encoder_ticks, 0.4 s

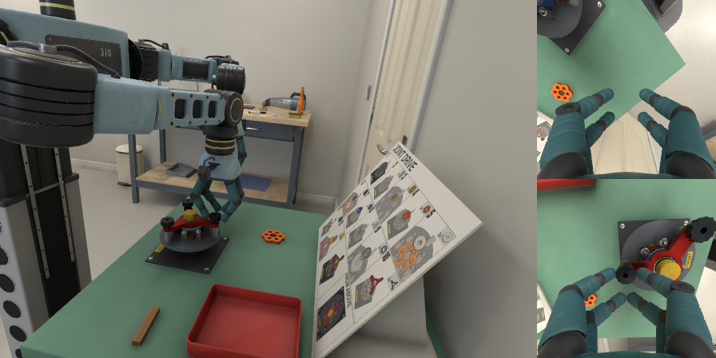R joints 84 21 -94 100 -97 85 78, 421 -16 99, 0 0 -100, -100 -3 0, 25, tips 19 -21 130, 19 20 131, -19 8 127, -19 -8 127. L joints 86 58 -89 129 -94 89 -151, 366 177 142, 0 0 -100, -75 66 0, 33, tips 19 24 131, 19 -24 131, -19 -24 131, -19 24 131. Torso joints 733. Base. Camera 647 -584 403, -20 92 -34, 97 24 9
3001,2288,980,3186,942,3014,2935,25,19,-21,130,19,20,131,-19,8,127,-19,-8,127,3023,2712,1033,3520,983,3064,335,33,19,24,131,19,-24,131,-19,-24,131,-19,24,131,733,0,0,2048

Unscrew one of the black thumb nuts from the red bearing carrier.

2975,2298,1013,3151,927,3037,3631,23,19,-19,131,19,18,132,-19,17,131,-19,-17,131,3023,2712,1033,3520,983,3064,334,33,19,25,131,19,-25,131,-19,-25,131,-19,25,131,733,0,0,2048
